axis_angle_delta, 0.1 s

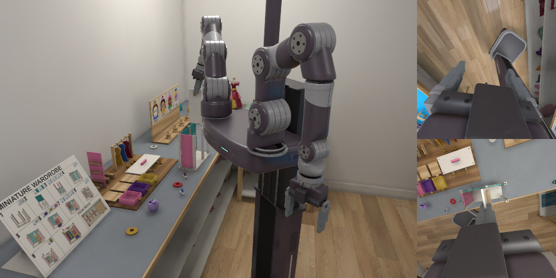R -44 -659 428, 20 -19 -96, -70 -72 0, 3. L 43 375 289, 0 -1 -100, 33 -94 1, 94. Base. Camera 616 983 867, -38 -85 -38, -91 41 -1

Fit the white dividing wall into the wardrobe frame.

right position: 0.0 -0.2 -0.9; rotation: -0.62 -0.46 -0.64 0.1; gripper: 0.0
left position: 0.0 0.0 0.0; rotation: 0.03 1.00 -0.02 0.1
base: 0.0 0.0 0.0
